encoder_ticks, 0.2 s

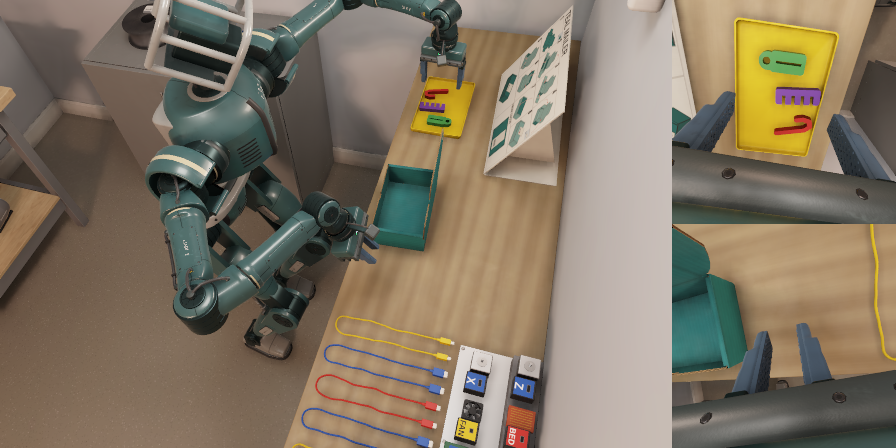R joints 93 58 -87 122 -104 73 63, 466 -183 129, 42 18 -89, 10 -98 -16, 26. L joints 112 62 -108 84 -80 92 -74, 492 405 147, 1 0 -100, -100 9 -1, 90. Torso joints 356. Base. Camera 702 -816 1198, -26 52 -81, 94 33 -9
3110,2710,1055,3438,868,2880,2762,26,3323,2752,823,3004,1137,3099,1202,90,356,0,0,2048

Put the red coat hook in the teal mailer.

3110,2710,1055,3438,868,2880,2762,26,3303,2789,833,3004,1119,3095,956,70,356,0,0,2048
